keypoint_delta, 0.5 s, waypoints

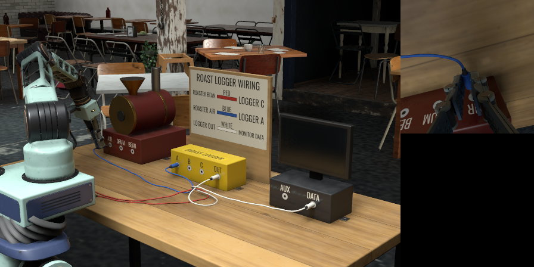R -402 614 2263, 24 94 25, -72 0 70, 12. Base. Camera 680, 0 25 97, 100 1 0

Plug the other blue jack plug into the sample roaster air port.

R507500507491501509508501491 B500500500
